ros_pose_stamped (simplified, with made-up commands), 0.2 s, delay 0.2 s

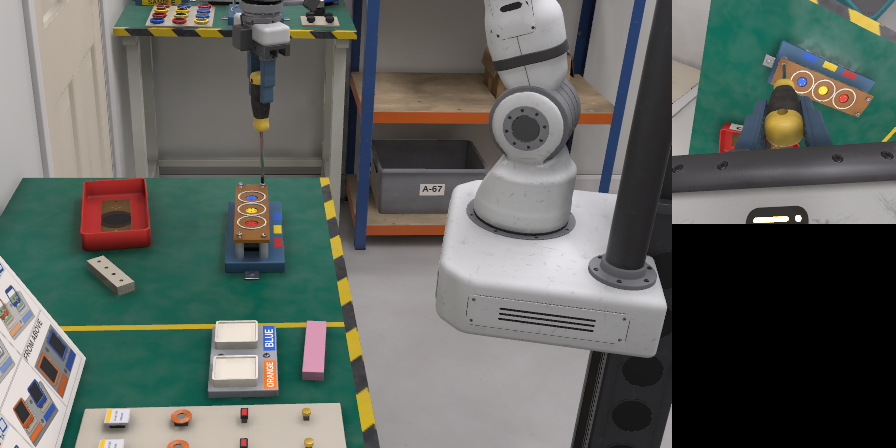R 501 -108 230, 1 -1 -100, -68 73 -1, 31. Base. Camera 135 1241 691, 15 -88 -45, -98 -19 4
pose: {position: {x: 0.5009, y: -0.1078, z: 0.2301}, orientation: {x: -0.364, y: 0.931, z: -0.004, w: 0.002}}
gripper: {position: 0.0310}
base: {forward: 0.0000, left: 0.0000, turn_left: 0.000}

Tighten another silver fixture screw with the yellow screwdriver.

pose: {position: {x: 0.5016, y: -0.1105, z: 0.2289}, orientation: {x: 0.112, y: 0.994, z: -0.001, w: 0.004}}
gripper: {position: 0.0005}
